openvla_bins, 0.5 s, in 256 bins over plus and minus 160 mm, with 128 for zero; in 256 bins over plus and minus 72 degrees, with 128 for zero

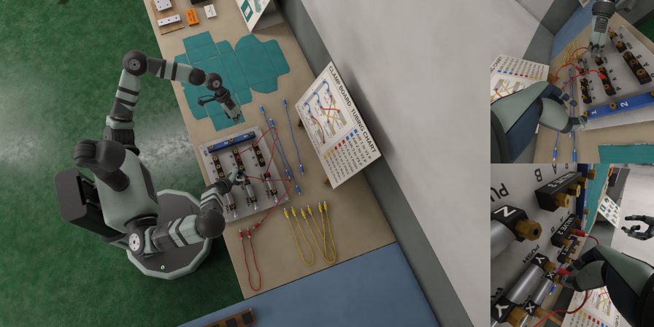R 1 67 1597, 79 21 58, -3 -92 38, 3, tips 15 28 105, 13 50 106, 6 37 55, -8 35 49. L -56 -187 1588, 3 34 94, -73 -63 26, 13, tips 12 -21 104, 13 -58 105, 6 -37 62, -9 -34 56. Base. Camera 2408, -4 -34 -94

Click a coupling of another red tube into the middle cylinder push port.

128 129 130 128 128 128 0 128 130 127 129 125 127 128 128 128 128 128 128 128 128 128 128 128 128 43 128 128 128 128 128 128 128 128 128 128 128 128 128 128 128
